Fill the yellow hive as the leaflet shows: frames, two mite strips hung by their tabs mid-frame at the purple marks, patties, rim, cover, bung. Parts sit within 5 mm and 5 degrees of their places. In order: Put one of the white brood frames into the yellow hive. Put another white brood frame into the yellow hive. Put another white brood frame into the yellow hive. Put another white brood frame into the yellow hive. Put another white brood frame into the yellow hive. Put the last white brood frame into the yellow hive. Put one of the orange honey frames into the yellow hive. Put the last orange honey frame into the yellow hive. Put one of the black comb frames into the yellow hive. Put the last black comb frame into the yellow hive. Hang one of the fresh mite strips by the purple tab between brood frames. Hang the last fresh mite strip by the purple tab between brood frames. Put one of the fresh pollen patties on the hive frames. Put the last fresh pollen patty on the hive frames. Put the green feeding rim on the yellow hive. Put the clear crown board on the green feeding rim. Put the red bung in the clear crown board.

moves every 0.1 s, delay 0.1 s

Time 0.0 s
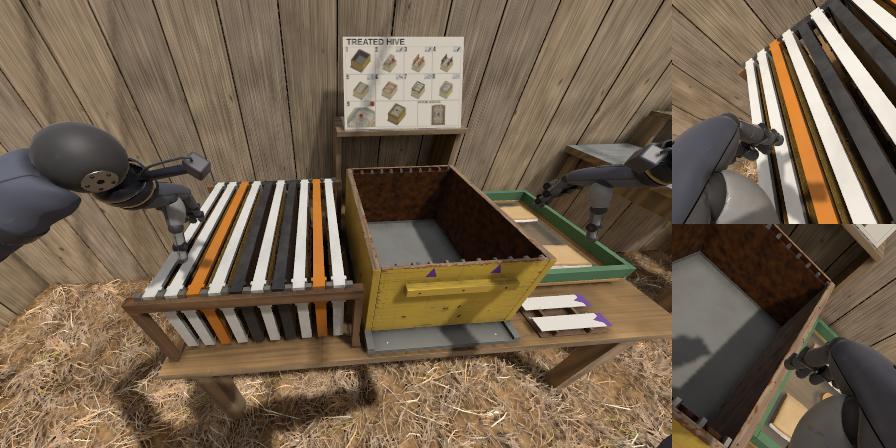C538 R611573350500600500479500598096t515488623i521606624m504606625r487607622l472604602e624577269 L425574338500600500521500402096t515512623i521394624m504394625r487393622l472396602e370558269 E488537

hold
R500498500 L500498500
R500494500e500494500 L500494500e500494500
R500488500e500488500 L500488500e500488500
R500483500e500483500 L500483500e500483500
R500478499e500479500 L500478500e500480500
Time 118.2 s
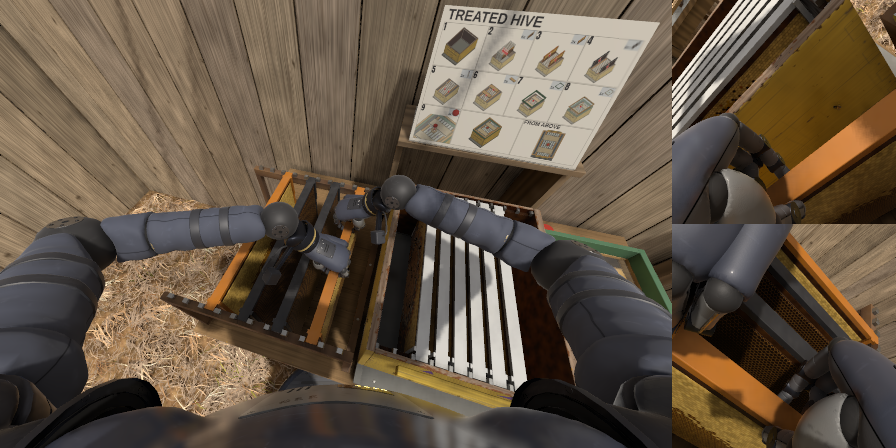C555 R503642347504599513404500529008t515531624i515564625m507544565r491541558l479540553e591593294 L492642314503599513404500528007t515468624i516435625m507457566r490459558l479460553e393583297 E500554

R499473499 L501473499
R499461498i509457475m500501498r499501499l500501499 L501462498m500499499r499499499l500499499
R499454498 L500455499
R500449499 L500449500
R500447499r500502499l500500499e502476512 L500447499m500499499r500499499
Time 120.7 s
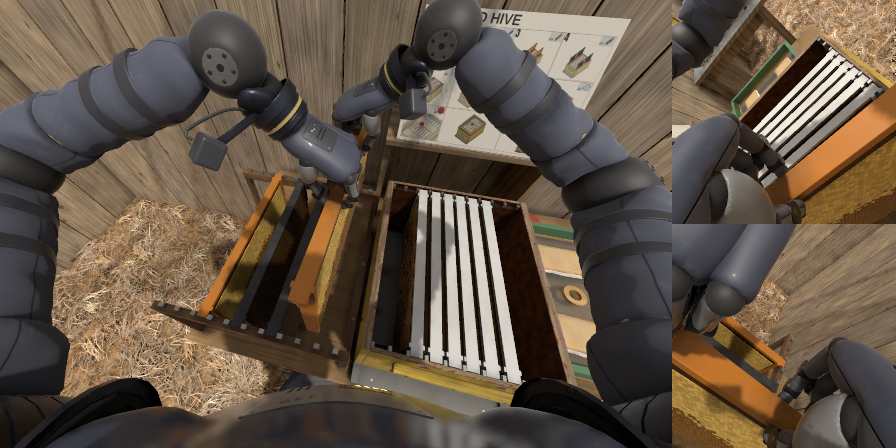C555 R502574348504599514404500529009t514531624i515564625m507545562r490543556l478542551e588562310 L493574314504599513404500528008t516468624i516435625m507455562r490457556l478458551e393549304 E500554

Rt507541478 B500500436
R501497497 B500500429
R501496497 B500500425
B500500424
L501496498 B500500425
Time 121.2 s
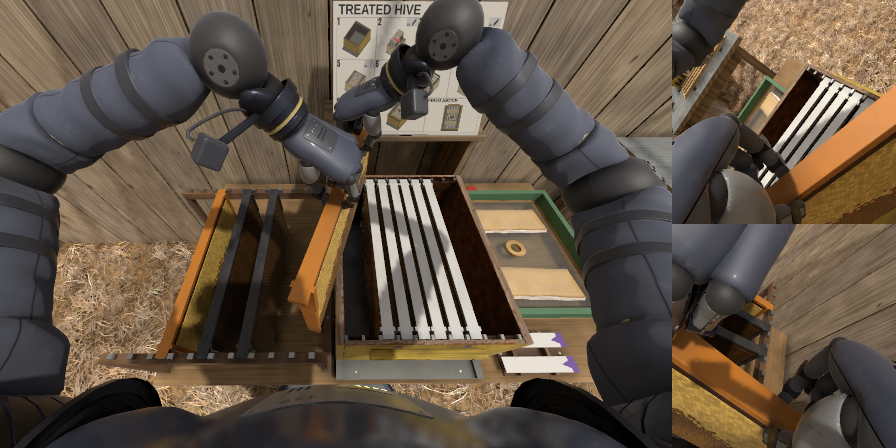C555 R503574348504599514404500529008t515531624i515564625m507545562r490543556l478542551e587562310 L493574314504599513404500528008t516468624i516435625m507455562r490457556l478458551e392549303 E500554

B500500428
B500500434
B500500442
B500500452
R498496497 L498496498 B500500463
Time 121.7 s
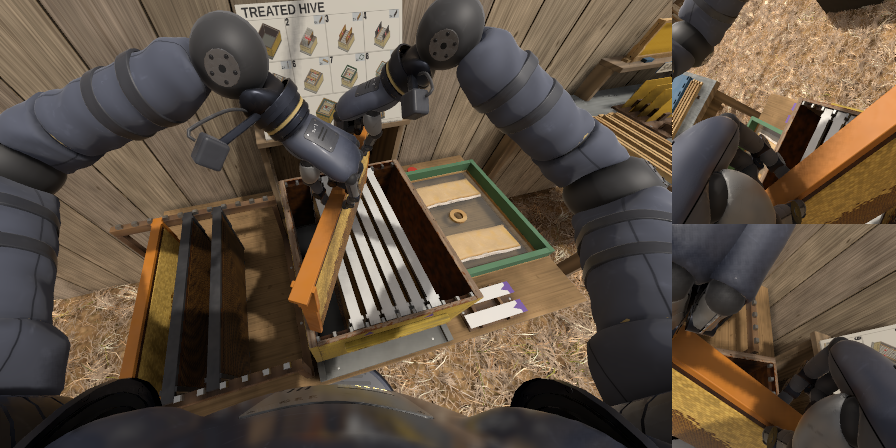C555 R503574348504599514404500528008t515531624i515564625m507545562r490543556l478542551e587562310 L493574314504599513404500528008t516468624i516435625m507455562r490457556l478458551e393549304 E500554

B500500476
R497497497
R496497498
hold
hold
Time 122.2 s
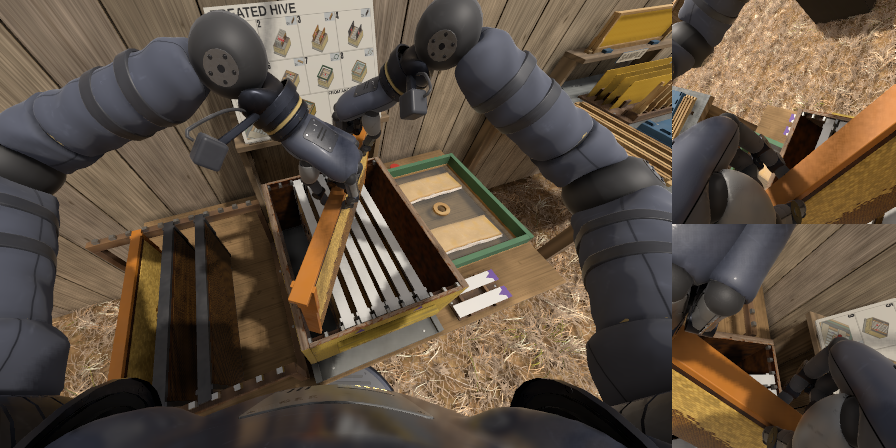C555 R502574348504599513404500528008t515531624i515564625m507545562r490543556l478542551e589562308 L493574314504599513404500528008t516468624i516435625m507455562r490457556l478458551e394549306 E500554

hold
R501496497
L500496498
hold
hold
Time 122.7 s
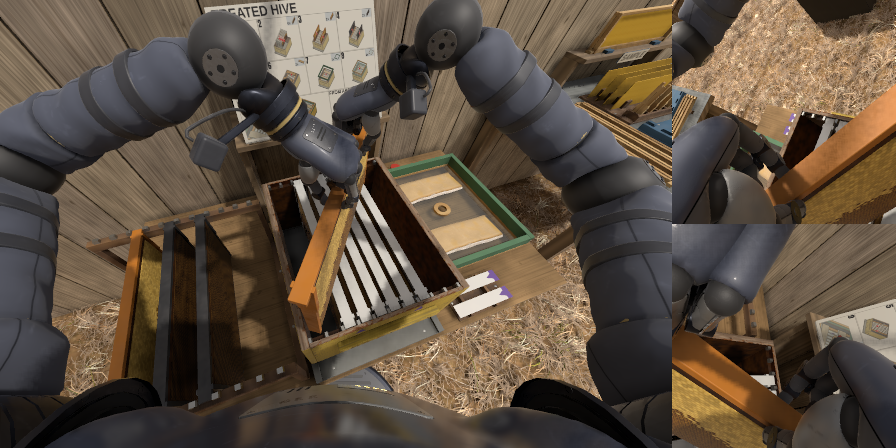C555 R502574348504599514404500528008t515531624i515564625m507545562r490543556l478542551e589562308 L493574314504599513404500528008t516468624i516435625m507455562r490457556l478458551e394549306 E500554

hold
R503496500500498500500 L504496500500498500500
R506496503500496500500 L510496502500496500500
R511497508500494500500 L519497507500494500500
R515497513501491500500 L528498511501491500500
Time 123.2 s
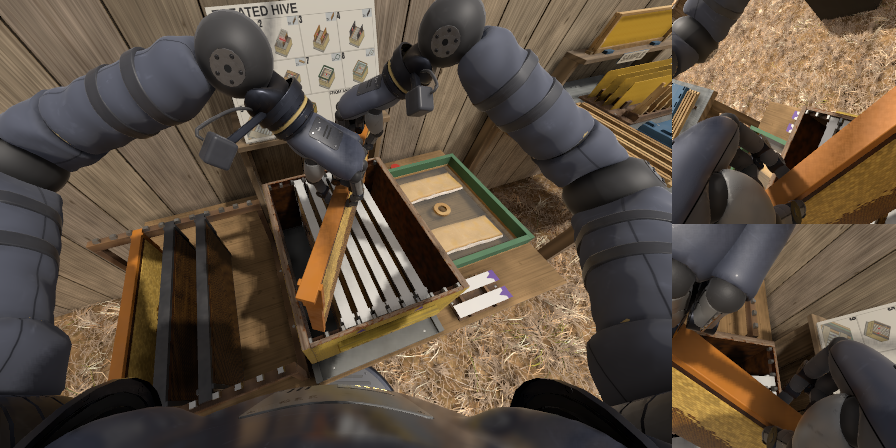C555 R504574349503599514403500524009t515531624i515564625m507545562r490543556l478542551e589562308 L496574315503599513403500524008t516468624i516435625m507455562r490457556l478458551e396549307 E500554

R521497518500487500500 L538498516501486500500
R525497521500484500500 L545498520501483500500
R528497523500482500500 L549497523501482500500
R528497523501482500500 L550498524501482500500e546485512
R527497521501482500500 L549498524501482499500e547486509
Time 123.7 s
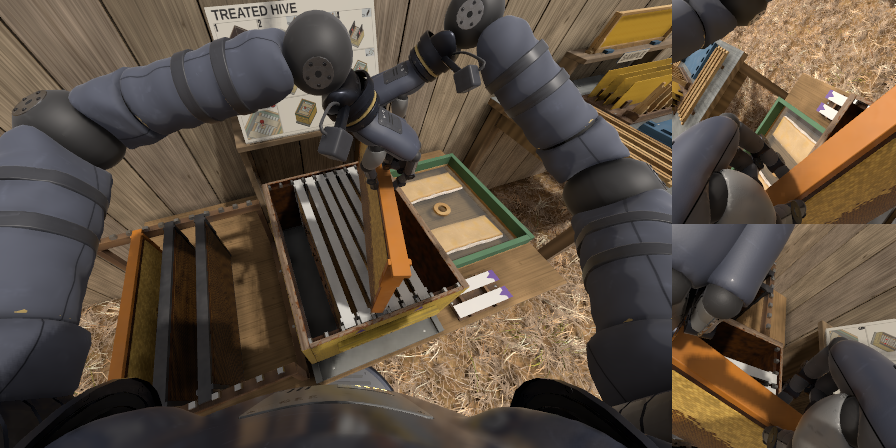C555 R516575361499599514400499498009t515531624i515564625m507545562r490543556l478542551e589562307 L517575326499599513400499497008t516468624i516435625m507455562r490457556l478458551e414544314 E500554

R526497519501482499500 L546497524501483499500e547489506
R522496516500485499500 L539496521502485500500e542491503
R517497511500488499500 L530497516502488500500e535494501
R511496506501492499500 L519496510501492499500e521493499
R506495502501495499500 L511496505501495499500t504461479i508541477
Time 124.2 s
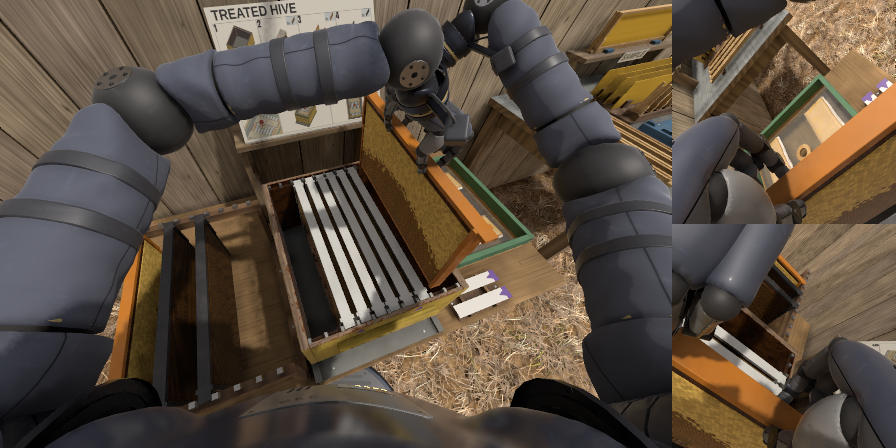C555 R528576371495599514404499471008t515531624i515564625m507545562r490543556l478542551e584559310 L539576338495599513405499470008t516468624i516435625m507455562r490457556l478458551e437539317 E500554

R502495500 L503495501
L499495499
hold
R500495497500500500500
L499496498
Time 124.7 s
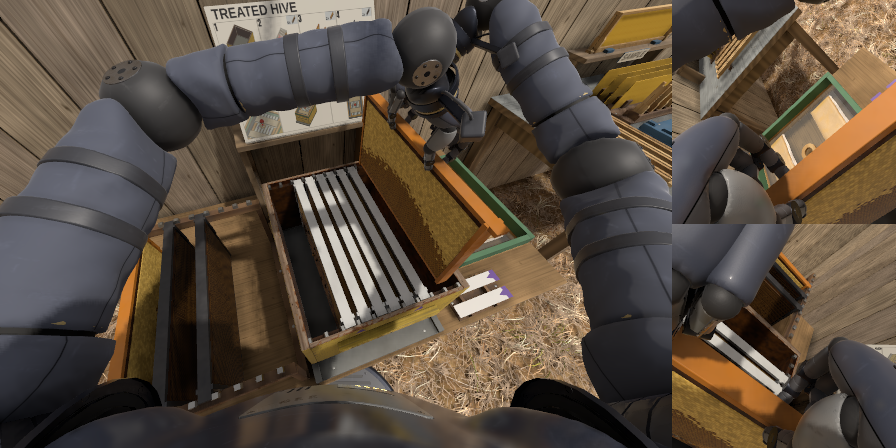C555 R529575372495599514405500468008t515531624i515564625m507545562r490543556l478542551e583557311 L541575339495599513405500467008t516468624i516435625m507455562r490457556l478458551e441538317 E500554

R500496497 L499497498
R499500498500501499500 L498500499
R499505499500502499500 L497504499500501500500
R499512498 L497512499
R500520498 L498520498500501500500
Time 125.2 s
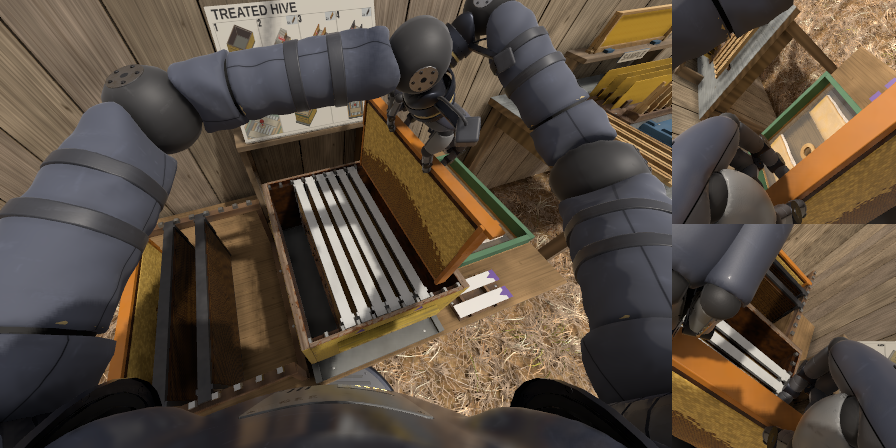C555 R529578373496599514405500469008t515531624i515564625m507545562r490543556l478542551e583558311 L541578340496599513405500468008t516468624i516435625m507455562r490457556l478458551e441539317 E500554

R500528498t508542477 L499529498
R500534497 L499534498
R499540497e505520493 L498540498e498521501
R498544497e504521492 L498544498e498523499
R498547497e502522493 L498547497e499525498
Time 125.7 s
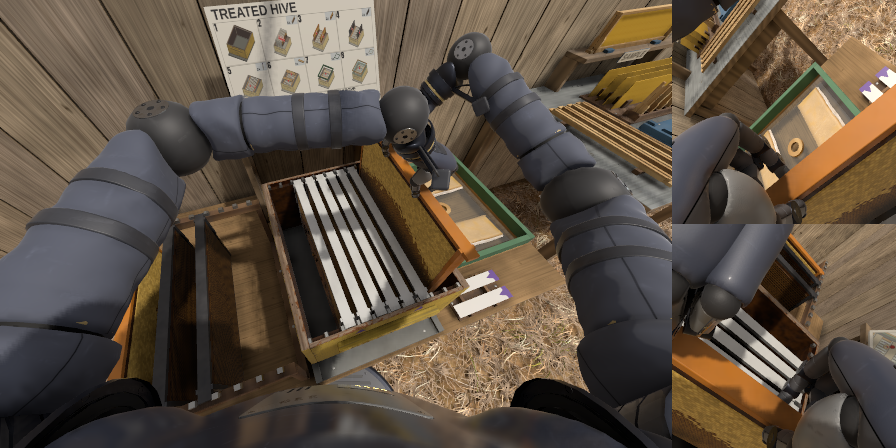C555 R529598373496599514405500470008t515531624i515564625m507545562r490543556l478542551e585568309 L540598340495599513405500469008t516468624i516435625m507455562r490457556l478458551e439549318 E500554

R499547497e500523493 L498547497e500527498
R499546497e498521493 L498545498e501526498
R498543497e497519494 L499542498e502524497
R499536497e496515495 L499535497e502520498
R499527497e497512497 L499526497e502516497
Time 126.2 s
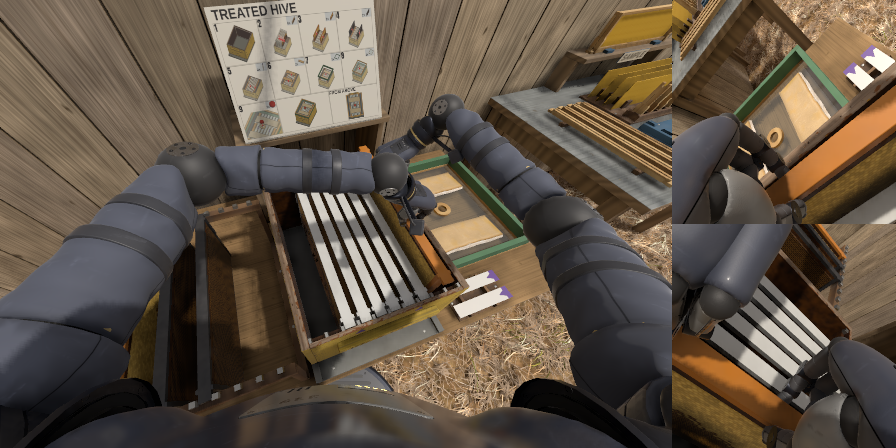C555 R529624373496599514405500470008t515531624i515564625m507545562r490543556l478542551e584579305 L539624339495599513405500469008t516468624i516435625m507455562r490457556l478458551e439563317 E500554

R499516497e498507498 L499515498e502510498
R499509497e498504499 L499509498e501506499
R499502498e499501499 L499501498e501502500
Re501500500 L499497498e501499500
Lt503461480e500498501
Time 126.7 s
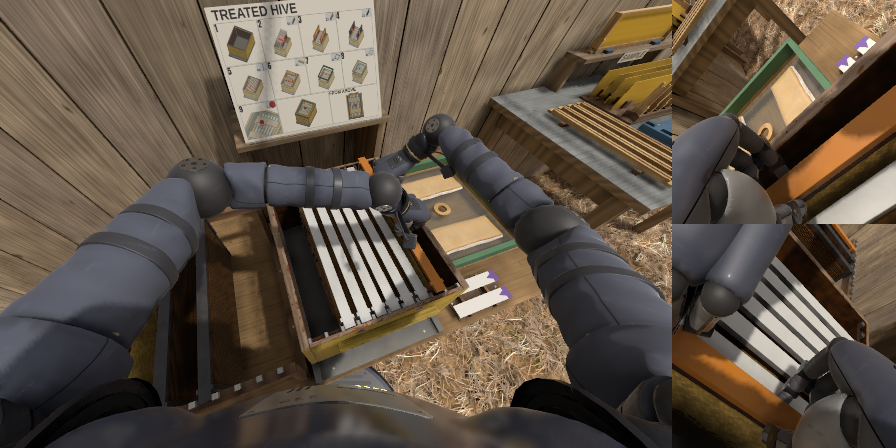C555 R528632372496599514405500469008t515531624i515564625m507545562r490543556l478542551e582583304 L539633339495599513405500469008t516468624i516435625m507455562r490457556l478458551e440570316 E500554

hold
L500496498
R500498498500500500500 L500499498
R499502498 L500502499500499500500
R499506498500499500500 L500505499
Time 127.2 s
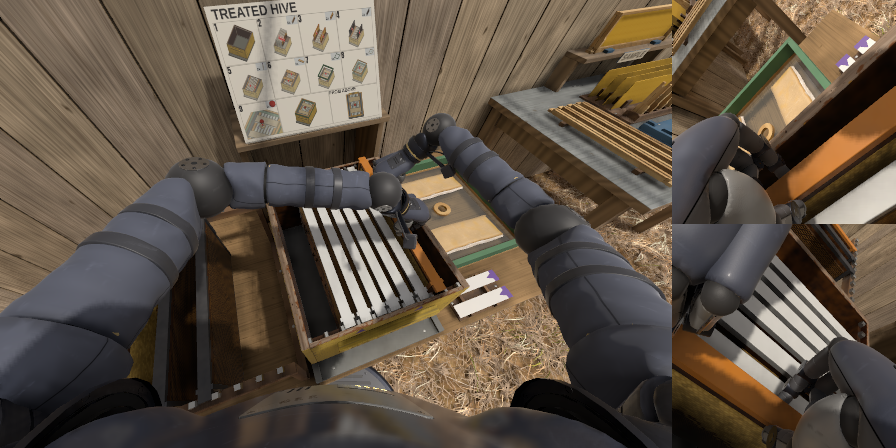C555 R529633372496599514405500469008t515531624i515564625m507545562r490543556l478542551e582583304 L539633339496599513405500469008t516468624i516435625m507455562r490457556l478458551e440569316 E500554

R499507498 L500507499
R499507498 L500508498
R499506498 L500507498
R499504498 L499505498
R499502498 L498505498
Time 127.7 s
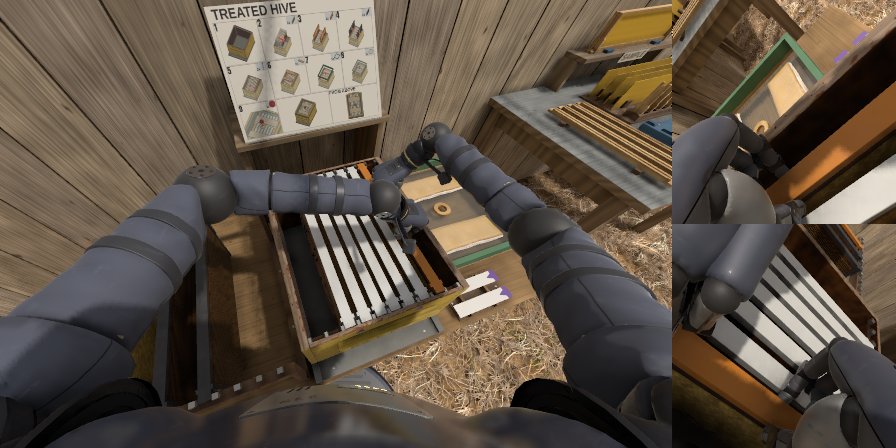C555 R528638373495599513405500468008t516531624i515564625m507545562r490543556l478542551e580585304 L540638339495599513405500468008t516468624i515435625m507455562r490457556l478458551e441573315 E500554

R499501498
hold
hold
R499501499t503523492i504476491 L498502499t502479492i504523491
Rt501500500i501500500 Lt501500500i500501500
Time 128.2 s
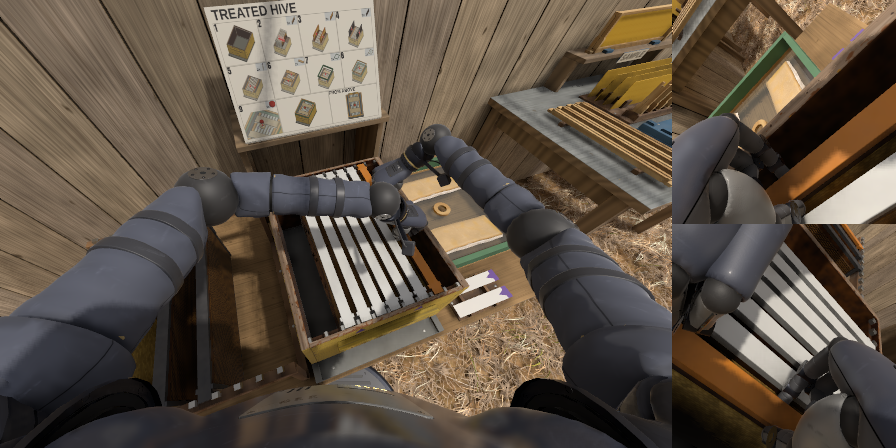C555 R528639373495599514405499468009t516531624i515563625m507545562r490543556l478542551e580586305 L540639339495599513405500468008t515468624i515435625m507455562r490457556l478458551e441573315 E500554

R499501499t500499500i500502500 Lt500501500i500498500
Rt500498500i500503500 L498503499t500503500i500497500
Rt500497500i500505500 Lt500504500i500497500
Rt500495500i500506500m500500502r500499502l500499501 Li500498500
Rt500497500i500507500m500497504r500496504l501498505 Li500501500
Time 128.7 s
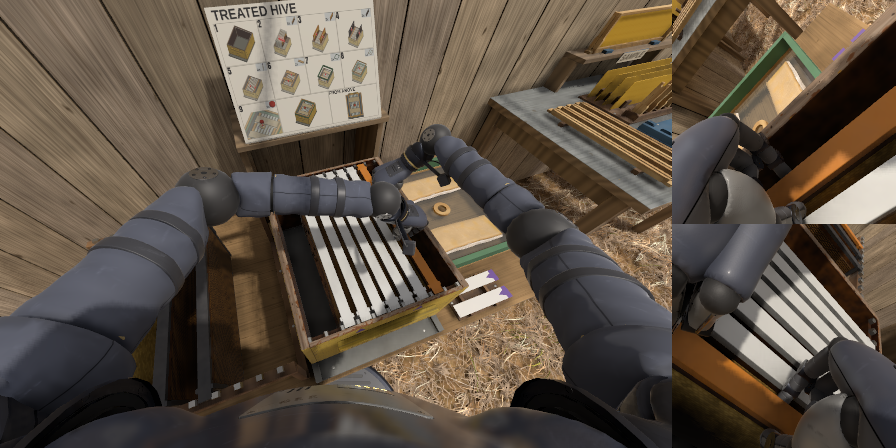C555 R528639373495599514405499469013t515527624i515565625m507545562r490543556l478542551e580586305 L540639340495599513405499468011t515469624i516431625m507455562r490457556l478458551e441573315 E500554

Ri500508500m500498507r500499505l500499504 Lt500504500i500503500
R497498498t500501500m499500504r500499503l501498504 L496500499
R497493498i500508500m499500503r500501504l501499504 L496495499t501505499
R495484498i499508500m500500502l501500504 L494485499t500505499e494489503
R492474497500501499500i499508500m500500502r500501503 L491473498500501499500t499506500
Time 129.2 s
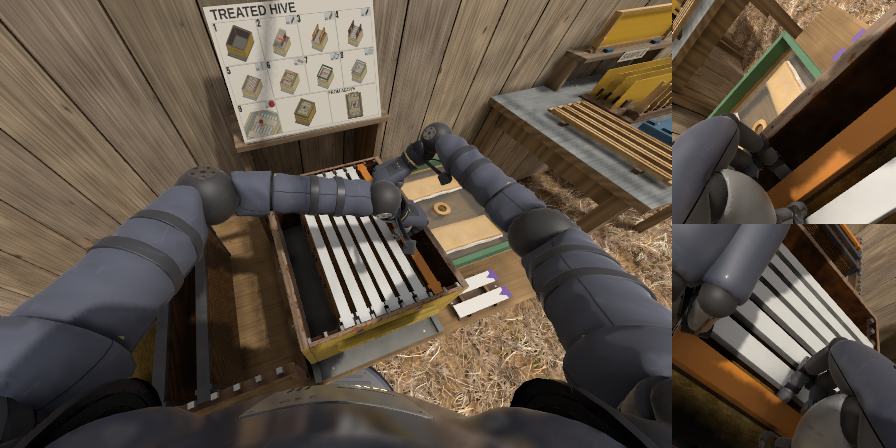C555 R528637373495599514405499469016t515525624i516568625m506543569r490541562l479539557e580586304 L539638339495599513405499468011t516470623i516433625m507455562r490457556l478458551e441573315 E500554

R486476498500503499500i499502500m500500505r500500502 L481475497500503500500m500500501r500500501
R477486499500506500500i500495500m500500504l500500501 L469485497500506500500i500499500m500501505r500502503l501502503
R468494500500508500500r500499501 L460494498500508500500t500500501m500501506r500502506l500502505
R464498500500508500500i500496500e490501504 L455498498499508500500m500500506r500501504l500501504
R469499499500507500500i500498500r500499501 L460499497499507500500m500500503r500500502l500500502
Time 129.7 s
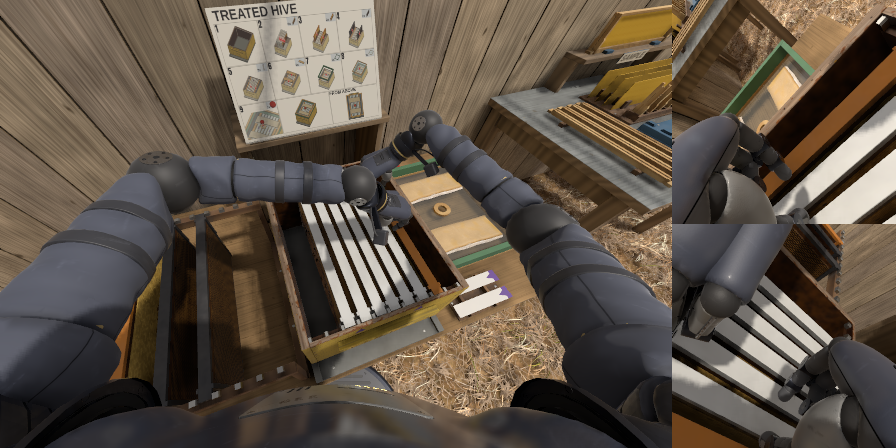C555 R517629372497599514403500478016t515525624i515570625m506543574r490541565l479539560e579584306 L525629339496599514403500477016t515476624i516432625m507456568r490460561l478460555e428567316 E500554

R479499499500505500500 L473499497500505500500m500500502r500500502l500500502e473494495
R490500499 L486500498500503500500m499500502e488494498
R497501500 Li499499500r500500502e495498499
Lm500500502r500500502l501500502
Lm500500502r500500502
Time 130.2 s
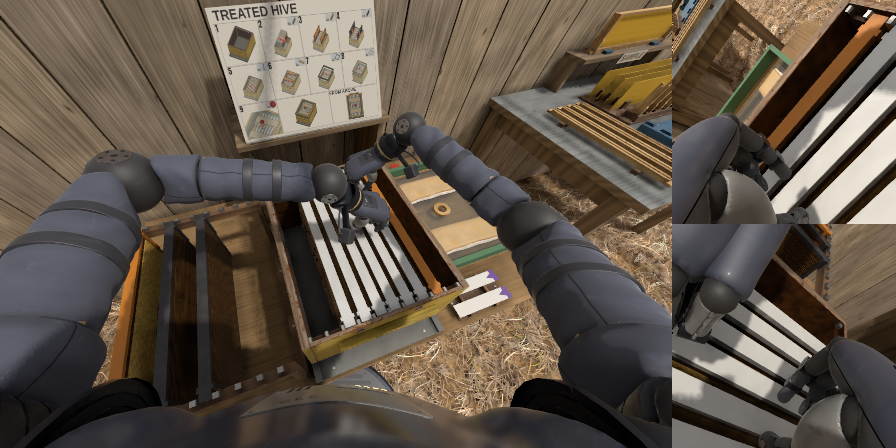C555 R509629373498599514401500483016t515525624i515569625m506543574r490540566l479539560e576584307 L515629338498599514401500483016t515475624i515432625m506456571r490459564l478460557e415565315 E500554

Lm500500502r500500502
Lm500500502l500500501
L500500500
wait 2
B500500501
B500500506
B500500517
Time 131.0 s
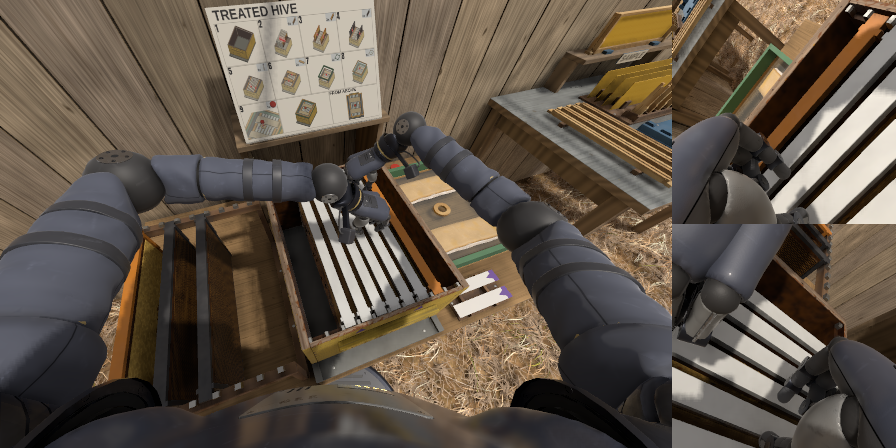C555 R509629372498599514401500483016t515525624i515569625m506543574r490540566l479539560e576584307 L515629338498599514401500483016t515475624i515431625m506456574r490459566l478461559e416565315 E500554

B500500531
R498500500 L498500500 B500500543
R497500500 B500500553
L498500500 B500500562
B500500569
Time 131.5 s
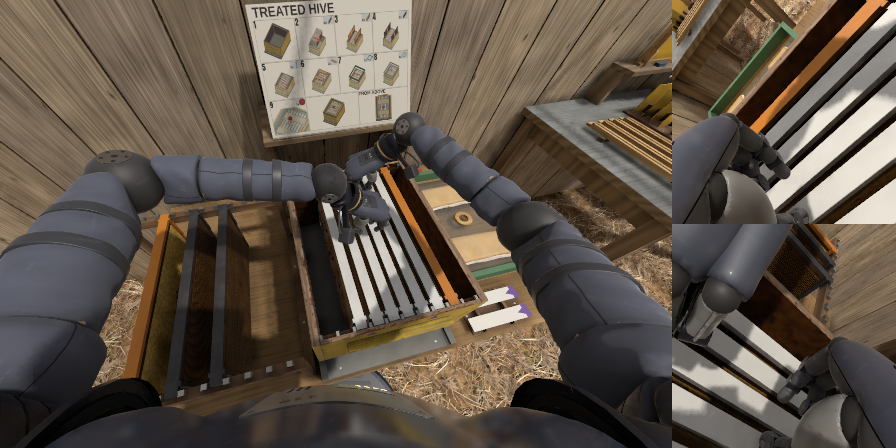C555 R509629373498599514401500483016t515525624i515569625m506543574r490540566l479539560e576584307 L515629338498599514401500483016t515475624i515431625m506456574r490459566l478461559e415565314 E500554

B500500574
R499500499 B500500577
B500500578
B500500576
B500500573
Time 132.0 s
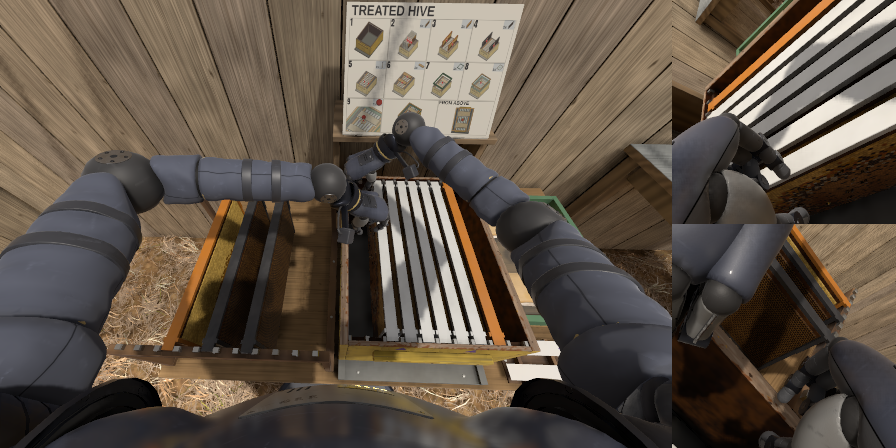C555 R509629372498599514401500483016t515525624i515569625m506543574r490540566l479539560e576584307 L515629338498599514401500483016t515475624i515431625m506456574r490459566l478461559e415565314 E500554

B500500567
B500500559
R501499500 B500500550
B500500539
B500500527
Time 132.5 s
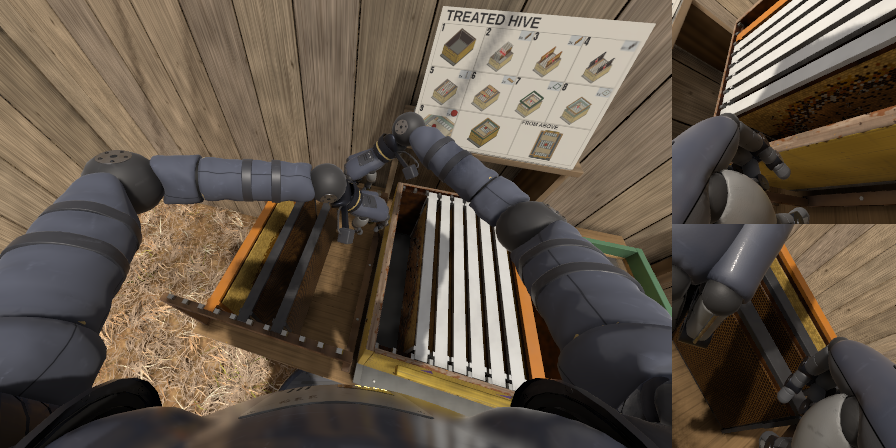C555 R509629372498599514401500483016t515525624i515569625m506543574r490540566l479539560e576584307 L515629338498599514401500483016t515475624i515431625m506456574r490459566l478461559e415565314 E500554

R502500500 B500500514
R503500500 L502500499
hold
hold
hold
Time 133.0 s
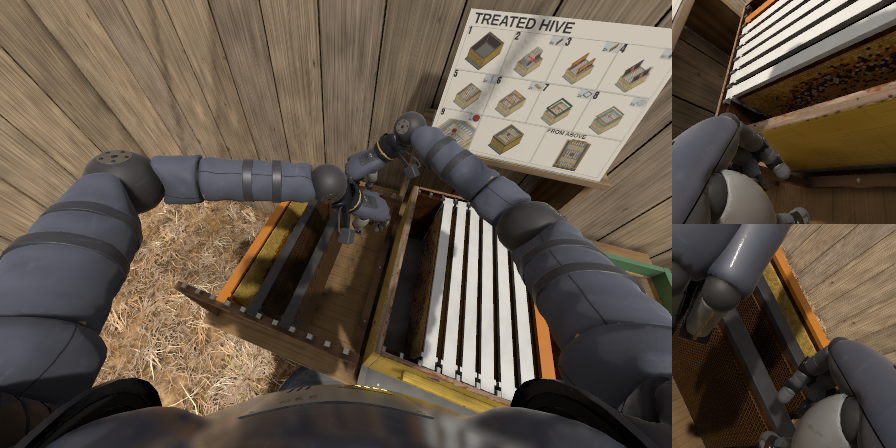C555 R510629373498599514401500483016t515525624i515569625m506543574r490540566l479539560e576584307 L515629338498599514401500483016t515475624i515431625m506456574r490459566l478461559e415565314 E500554

hold
R495500499500501500500 L494500500500501500500
R489500499500503500500 L486500499500503500500
R479500498500505500500 L472500499500505500500
R470499498500508500500 L460500498500508500500
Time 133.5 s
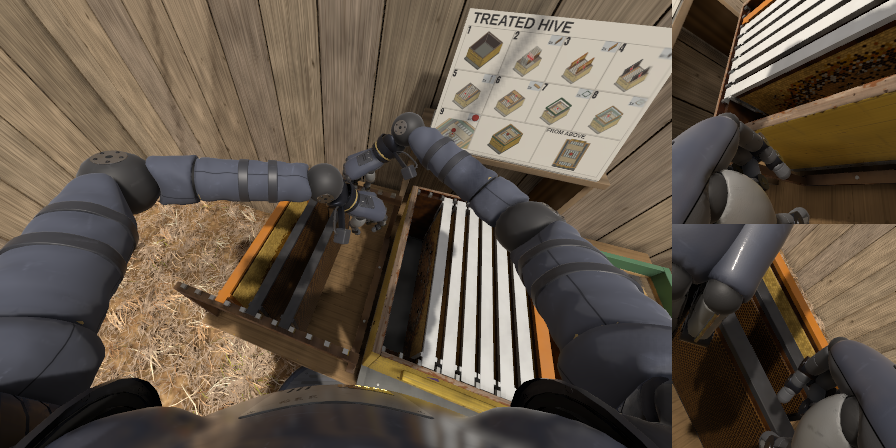C555 R507629372498599514401500485016t515525624i515569625m506543574r490540566l479539560e575585307 L512629338498599514401500485016t515475624i515431625m506456574r490459566l478461559e413565314 E500554

R462499497500510500500 L451500498500510500500
R459499497500510500500 L447500498500510500500
R459499496501510500500 L446500498499510500500
R459499497501511500500 L446500498499511500500e463497475
R459500497500511500500 L446500498500511500500e465497473
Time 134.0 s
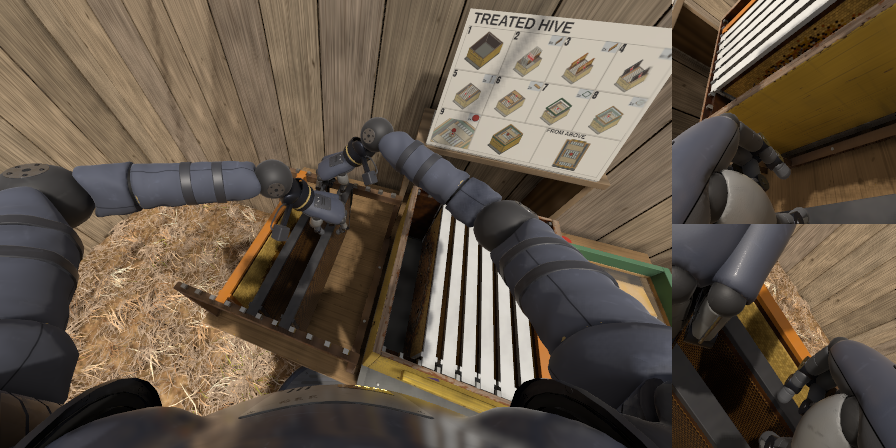C555 R488629371501599514400500502016t515525624i515569625m506543574r490540566l479539560e566586309 L487629337500599514400500502016t515475624i515431625m506456574r490459566l478461559e392563304 E500554

R459500497500511500500 L446500498500511500500e468499472
R459499496501510500500 L445501498499511500500
R459500496501510501500 L445501499499511500500
R461500497501511501500 L447501499500511501500
R463502497500510500500e471493502 L450503498500510501500
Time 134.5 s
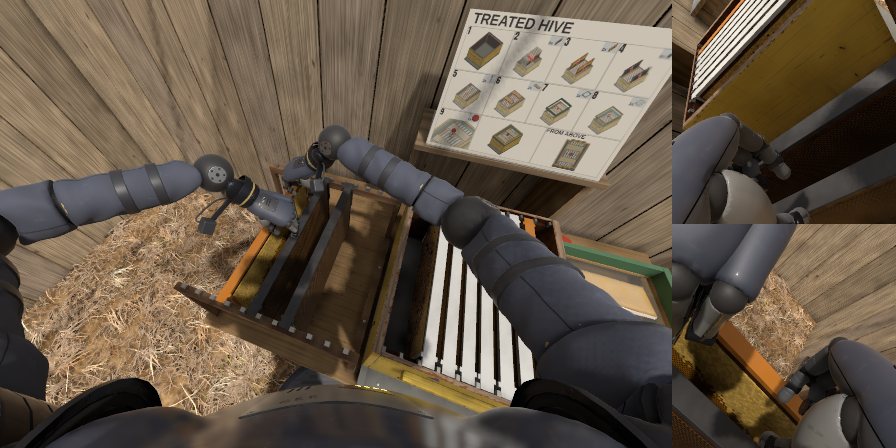C555 R466629369503599514402500522016t515525624i515569625m506543574r490540566l479539560e551586311 L458629336504599514402501522016t515475624i515431625m506456574r490459566l478461559e375563288 E500554

R471510497500507500500e477492502 L461511498499508501500
R480518499501505500500e484492502 L473519499499505500500
R490521500e492494501 L487520500500503500500
R498516501e497495502 L496516501
R500508499 L500509500500500501500
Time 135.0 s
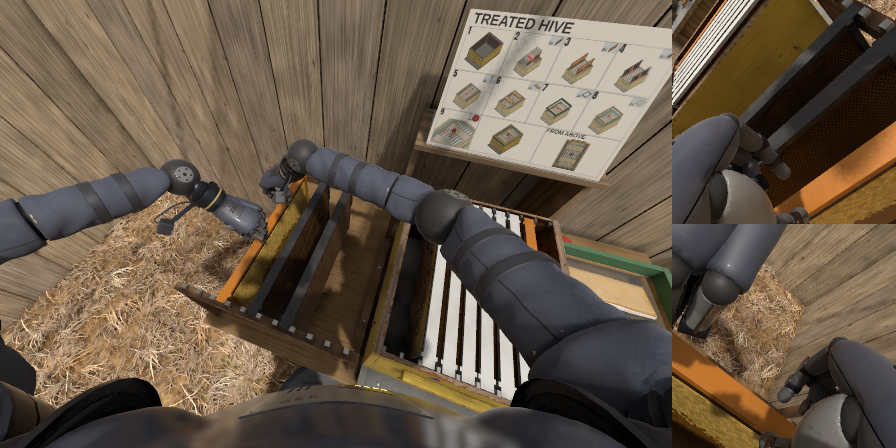C555 R453635368505599514406500534016t515525624i515569625m506543574r490540566l479539560e540582312 L440636335506599513406501534016t515475624i515431625m506456574r490459566l478461559e370565281 E500554

hold
R500500499
hold
R500501500 L501500501
R498505501 L501504501
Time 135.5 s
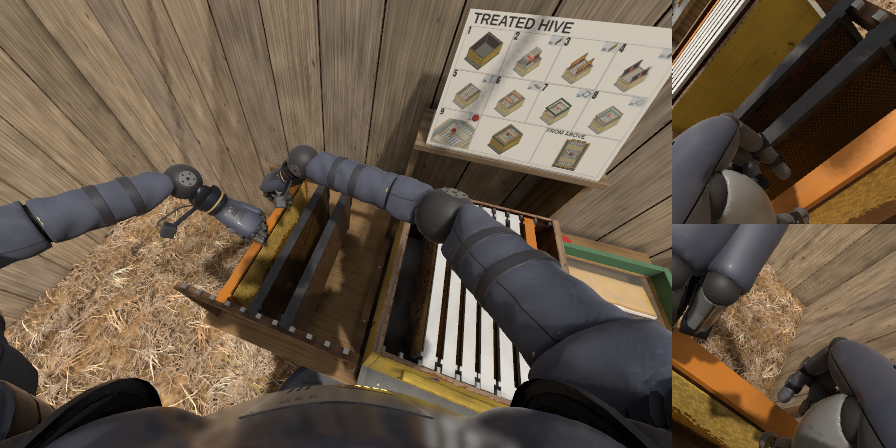C555 R453638368505599514406500534016t515525624i515569625m506543574r490540566l479539560e540582312 L440638335505599513406500534016t515475624i515431625m506456574r490459566l478461559e370566281 E500554

R497510501500501500500e495499499 L500508502
R497513501e494498500 L499510502
R499512501500500500500e496499500 L500510501
R500507500 L500507500
hold
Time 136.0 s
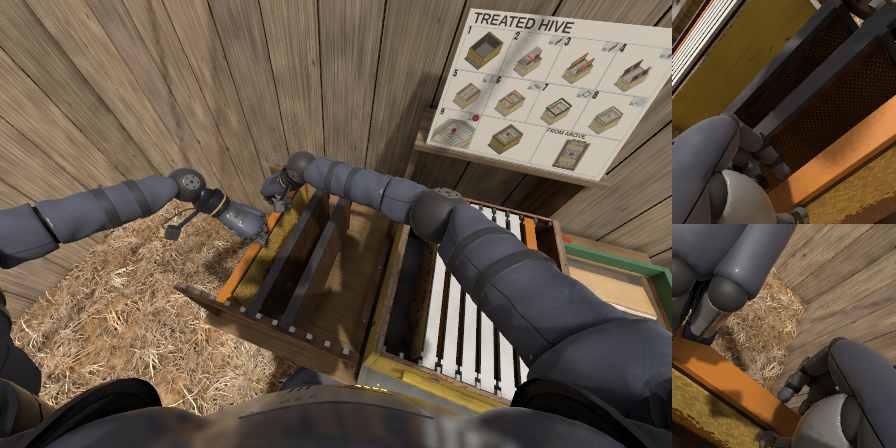C555 R452643368505599514406500534016t515525624i515569625m506543574r490540566l479539560e538581312 L440642336505599513406500534016t515475624i515431625m506456574r490459566l478461559e371567282 E500554

hold
Rt500504500i500497500 Lt499496500i500504500
Rt500505500i500496500 Lt499495500
Ri500496500 Lt500495500i501505500
Rt499500500i500496500 Lt501500500i500505500
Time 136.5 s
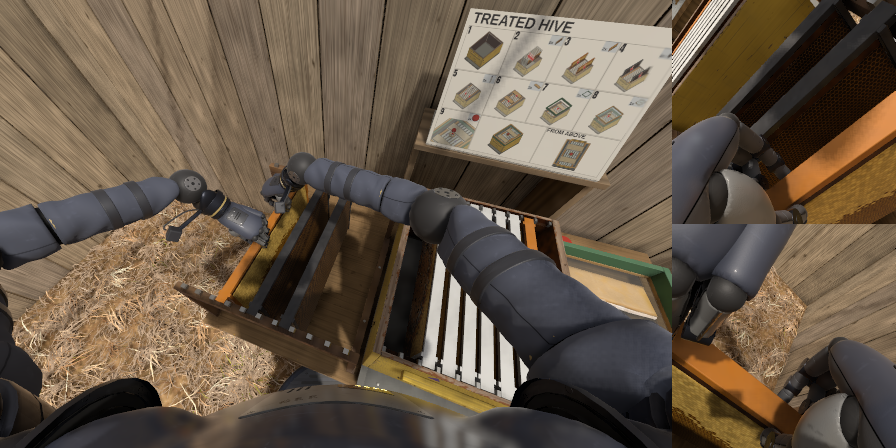C555 R451643368505599514406500534011t516528625i515566625m506543574r490540566l479539560e537581312 L439643336505599513406500534012t515472625i515434625m506456574r490459566l478461559e371568282 E500554

Rt500508498i501492498 Lt501491498i501509498
Rt502525491i504476491m500500498r500500497l500500498 Lt502474490i504524490m500500497r500500498l501500498
Rt505539481i507463481m500500497 Lt505460480i508537480r500500497
Rt505542478i508460478m500500497r500500497l501500497 Lt505457477i508540477m500500497r500500497l501500497
Rt505542478i508460477m500500497r500500497 Li509540477m500500497r500500497
Rm500500497r500500497l501501498 Lm500500497r500500497l500500498
Rm500500497r500500497l500500498 Lm500500497r500500497l500500498
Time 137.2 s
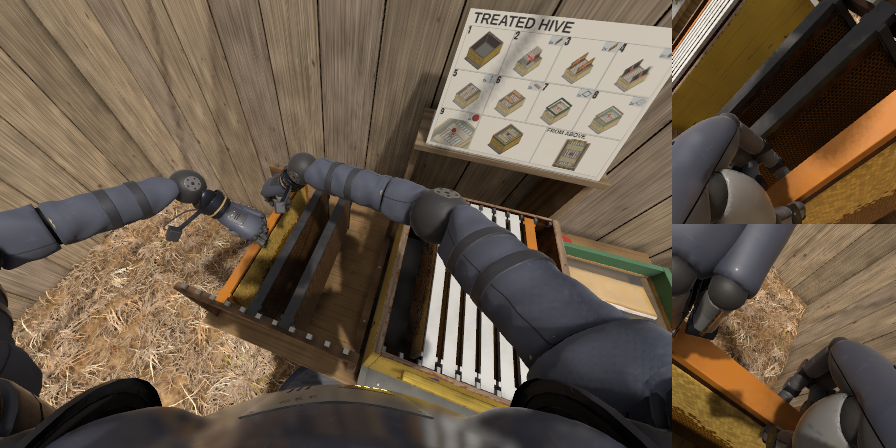C555 R452643368505599514406500534007t516531624i516564625m507543570r490540562l479539557e537581312 L439643336505599513406500534008t515469624i515436625m506456570r490460562l479461556e371568282 E500554

Rm500500497r500500497l500500498 Li509541477m500500497r500500497l500499498
hold
Rm500500497r500501498l500501498 L501499499m500500497r500499497l500499498
R500495500 L501495499
R500490500 L501489499m500500497l500499498
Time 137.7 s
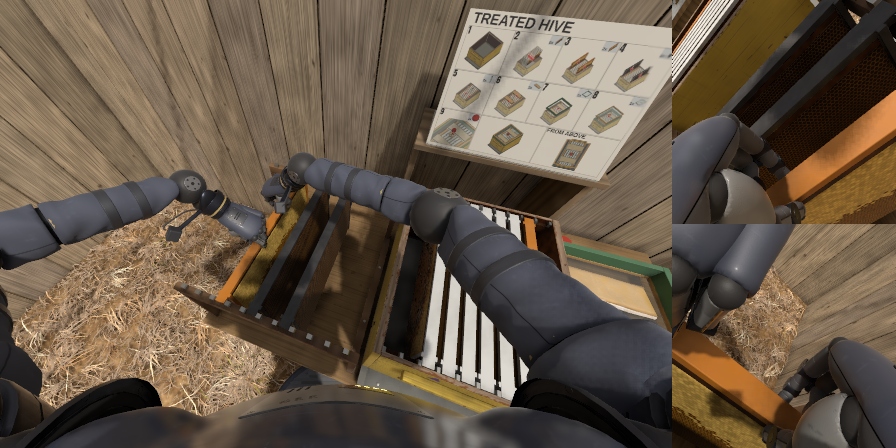C555 R452643368505599513406500534007t515531624i516564625m507543565r491541558l479540553e538581312 L439643336505599513406500534008t515469624i515436625m507456565r490459558l478459553e371568282 E500554

R500481500m500501498r499501499l500501498 L501480500e497489499
R500470499 L501470499t506459478i509541476m500499499r499499499l500499499e496485499
R500458498 L502461498e495484497
R500451498m500501499r500501499e508469511 L502450497e495483495
R500443499e508463511 L500442499e495480495
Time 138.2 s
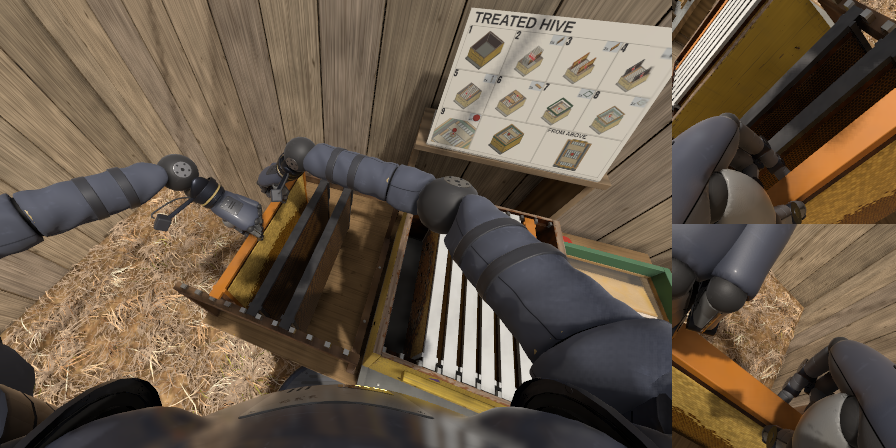C555 R452631368505599513406500534008t515531624i516564625m507544563r490542557l478541551e540577313 L440630335505599513406500534008t516469624i515436625m507455563r490458556l478458551e370563281 E500554

R501441498e506466508 L500441499e494481496
R501439498e504463507 L500442499e497481498
R501440498e503460505 L501442498e498481499
R501441498e500463503 L501441498e499483501
R501442498e498472501 L501441498e501481501
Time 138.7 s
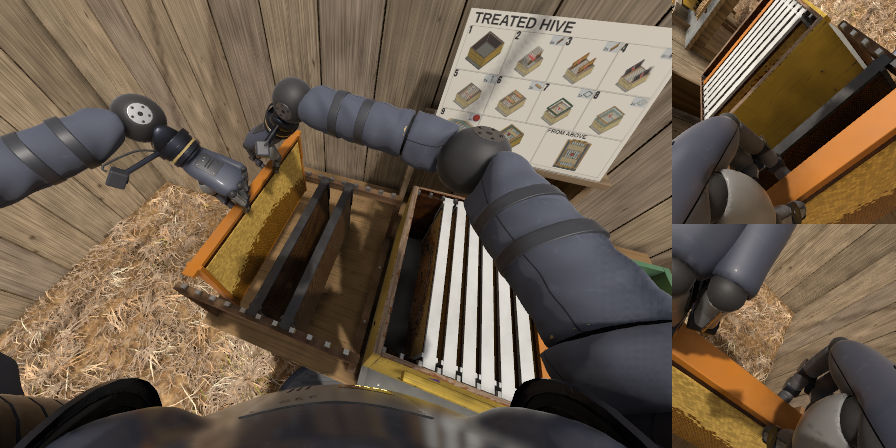C555 R451601368505599514406500534008t515531624i516564625m507545562r490542556l478541551e543558318 L439601335505599513406500534008t516469624i515436625m507455563r490458556l478458551e368553279 E500554

R502445497e498477500 L503445498e503482504
R505450496e502478500 L506451497e505484505
R514462494e512482500 L514462495e507487509
R524474491e524488501 L525474492e509490511
R537485488e539495500 L538485488e511493514
